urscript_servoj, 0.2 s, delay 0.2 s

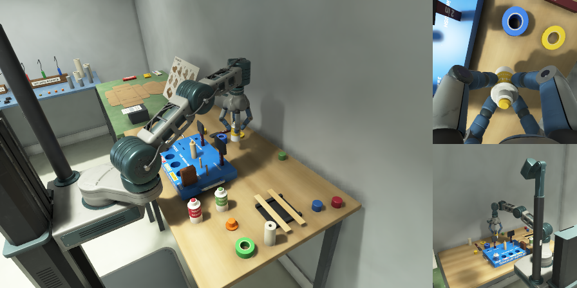R joints 45 -61 57 36 -52 86 93, 631 84 133, -4 4 -100, 90 -42 -5, 36, tips 0 -28 155, 27 0 156, 0 27 157, -27 0 156. Torso joints 573. Base. Camera 132 -776 676, 35 77 -53, 88 -46 -8
servoj([0.7904, -1.0625, 1.0009, 0.6366, -0.9143, 1.5044, 1.6243])
rq_move(198)
set_thumb([0.000, -0.028, 0.155])
set_index([0.027, 0.000, 0.156])
set_middle([0.000, 0.027, 0.157])
set_ring([-0.027, 0.000, 0.156])
set_torso([0.573])
set_base([0.000, 0.000, 0.0000])

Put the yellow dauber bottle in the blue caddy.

servoj([0.8904, -1.2235, 0.6594, 1.0820, -0.7690, 1.3988, 2.0753])
rq_move(222)
set_thumb([0.000, -0.018, 0.151])
set_index([0.011, 0.000, 0.148])
set_middle([0.000, 0.008, 0.147])
set_ring([-0.009, 0.000, 0.148])
set_base([0.000, 0.000, 0.0001])
